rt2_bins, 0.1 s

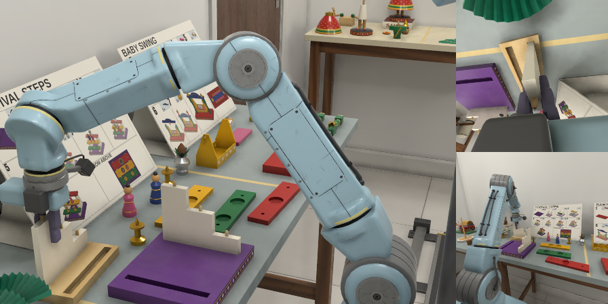R 567 172 99, 0 0 -100, 100 9 0, 11. Camera -41 933 617, 34 -86 -37, -93 -37 0

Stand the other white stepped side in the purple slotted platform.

0 128 128 135 128 128 128 255
